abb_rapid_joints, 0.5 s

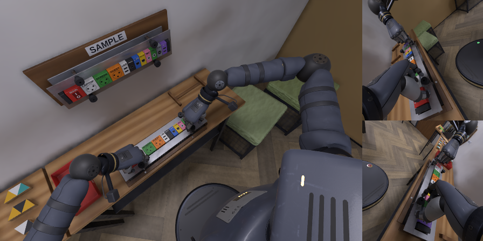R joints 99 47 -102 112 117 -53 -41, 433 -84 68, 0 0 -100, -10 100 0, 28, tips 15 17 124, 15 76 126, 6 43 74, -10 41 66, -22 39 60. L joints 82 69 -81 122 110 -62 -37, 406 190 68, 0 0 -100, -10 100 0, 27, tips 15 -18 124, 15 -76 125, 6 -43 74, -10 -40 66, -22 -39 59. Torso joints 545. Base. Camera 181 132 711, 41 -25 -88, -54 -84 -2
T_ROB_R: MoveAbsJ [98.9,47.3,-101.5,112.2,116.9,-52.9,-40.6], vmax, fine, tool0;
T_ROB_R: g_MoveTo 27.6;
T_ROB_R: Set_thumb [15.0,17.4,124.5];
T_ROB_R: Set_index [14.7,76.4,125.9];
T_ROB_R: Set_middle [6.3,43.5,74.0];
T_ROB_R: Set_ring [-10.0,40.6,65.9];
T_ROB_R: Set_little [-21.7,39.5,59.5];
T_ROB_L: MoveAbsJ [81.7,69.3,-80.9,121.5,109.6,-61.9,-37.4], vmax, fine, tool0;
T_ROB_L: g_MoveTo 26.7;
T_ROB_L: Set_thumb [14.9,-17.8,124.3];
T_ROB_L: Set_index [14.7,-75.8,125.2];
T_ROB_L: Set_middle [6.1,-43.2,74.0];
T_ROB_L: Set_ring [-10.2,-39.9,66.2];
T_ROB_L: Set_little [-21.8,-38.8,59.4];
Set_torso [545.5];
Set_base [0.0,0.0,0.0];

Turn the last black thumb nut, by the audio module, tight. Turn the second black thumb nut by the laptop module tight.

T_ROB_R: MoveAbsJ [97.6,49.0,-100.3,108.6,118.9,-55.8,-45.7], vmax, fine, tool0;
T_ROB_R: g_MoveTo 27.5;
T_ROB_R: Set_thumb [15.2,17.2,124.5];
T_ROB_R: Set_index [15.0,75.2,125.4];
T_ROB_R: Set_middle [6.3,43.6,73.6];
T_ROB_R: Set_ring [-10.0,40.6,65.3];
T_ROB_R: Set_little [-21.8,39.7,58.9];
T_ROB_L: MoveAbsJ [80.1,74.4,-80.7,123.7,110.9,-61.8,-41.0], vmax, fine, tool0;
T_ROB_L: g_MoveTo 26.5;
T_ROB_L: Set_thumb [15.4,-17.9,124.3];
T_ROB_L: Set_index [14.6,-75.6,125.2];
T_ROB_L: Set_middle [6.1,-43.2,74.1];
T_ROB_L: Set_ring [-10.3,-40.0,66.2];
T_ROB_L: Set_little [-21.5,-38.8,59.5];
